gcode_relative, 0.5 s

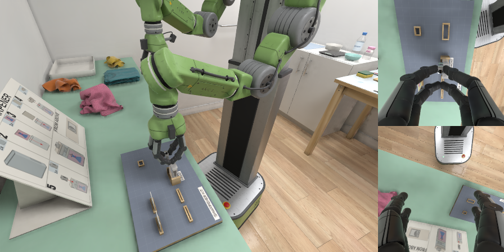R 353 -162 244, 0 0 -100, 0 100 0, 126, tips 18 -74 147, 18 74 147, -18 74 147, -18 -74 147. L 519 102 120, 0 -1 -100, -94 35 -1, 5, tips 18 9 147, 18 -12 147, -18 -6 145, -18 5 146. Base. Camera 746 422 512, -56 -58 -59, -73 69 1

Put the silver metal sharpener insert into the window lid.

T2 G91 G1 X-4.2 Y11.6 Z-4.2 A0.0 B0.0 C0.0 S0.0
